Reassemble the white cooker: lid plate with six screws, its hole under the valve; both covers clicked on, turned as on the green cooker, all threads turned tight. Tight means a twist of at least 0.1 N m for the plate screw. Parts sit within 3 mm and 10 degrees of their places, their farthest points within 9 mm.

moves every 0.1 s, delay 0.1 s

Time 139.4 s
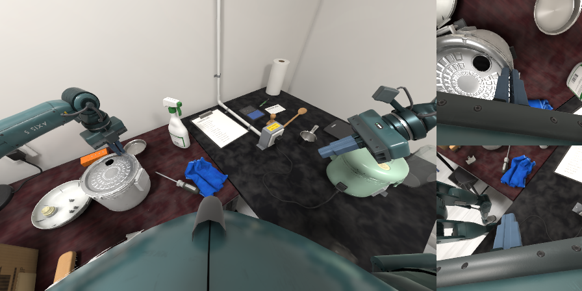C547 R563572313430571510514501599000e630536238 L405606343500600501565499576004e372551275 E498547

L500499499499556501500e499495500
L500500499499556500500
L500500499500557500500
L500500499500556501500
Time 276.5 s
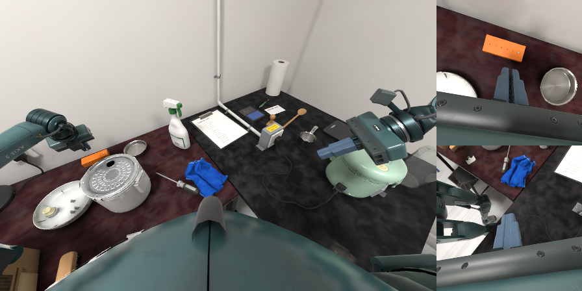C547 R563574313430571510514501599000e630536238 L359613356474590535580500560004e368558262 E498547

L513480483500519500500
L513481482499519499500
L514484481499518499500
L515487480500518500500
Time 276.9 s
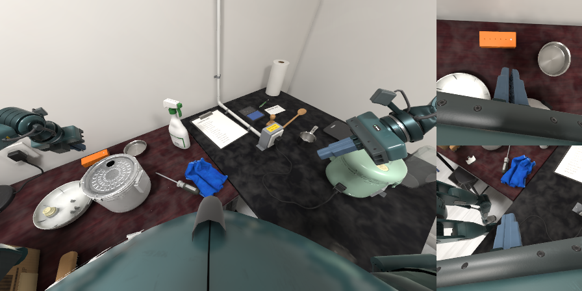C547 R563574313430571510514501599000e630536239 L365604348485590540594500535004e363550252 E498547

L515490479500518500500
L516491478500519499500
L516495477499518499500
L517498476499518500500
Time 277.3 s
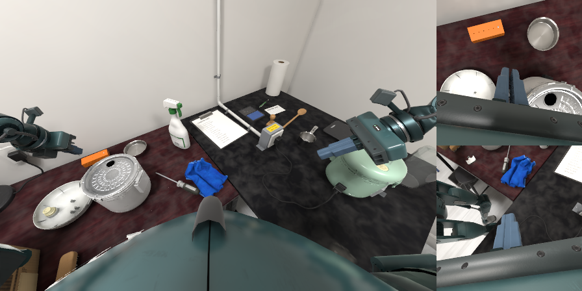C547 R563574313430571510514501599000e630536239 L372599339497590543600500508004e361540242 E498547

L518500475500519500500
L517500475500519500500
L517500474500519500500
L517500475499518499500
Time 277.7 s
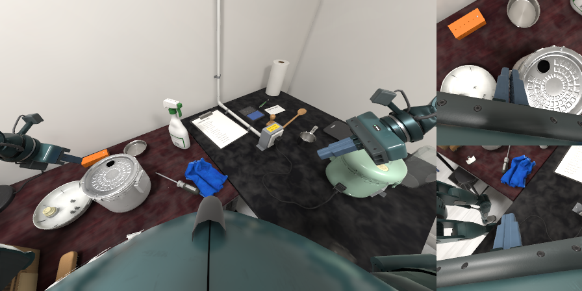C547 R563574313430571510514501599000e630536239 L379599328508590542598500480004e361530234 E498547

L517500475499518499500
L518500474500519500500
L517500474500518500500
L517499474499518500500
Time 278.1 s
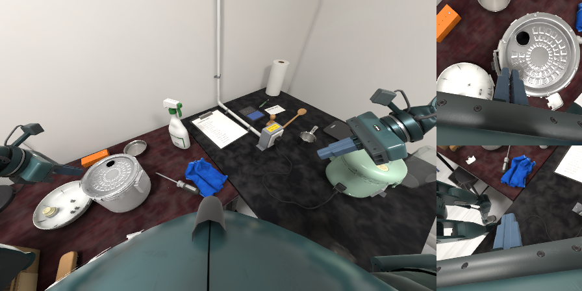C547 R563574313430571510514501599000e630536238 L387599317520590538589500454004e362522227 E498547

L517499474499519500500
L517500473500519500500
L517501473500519500500e504496486
L516500475499517500500e504496489
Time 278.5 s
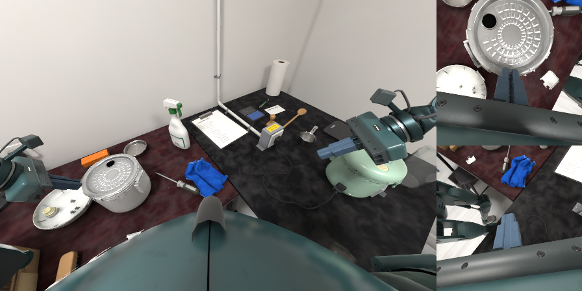C547 R563574313430571510514501599000e630536238 L394598305529590531573500432004e365517221 E498547

L510500485499510500500e502497493
L503500495500504500500e501499498
hold
hold
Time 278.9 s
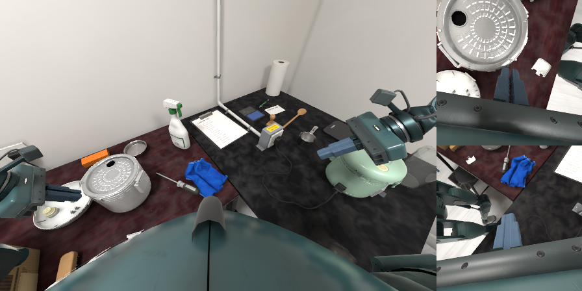C547 R563574313430571510514501599000e630536239 L398599298534590526561500420004e366516218 E498547

hold
hold
Re500508500 L507503506e498510504
L513506511
L516508512
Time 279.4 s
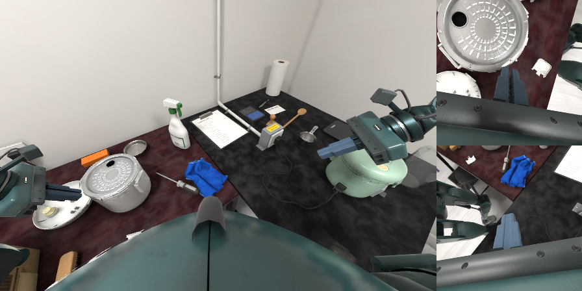C547 R563573313430571510514500599000e630536239 L399598299534590526560500420004e365516219 E498547

L514507511
L509508507
L504508502
L501505500
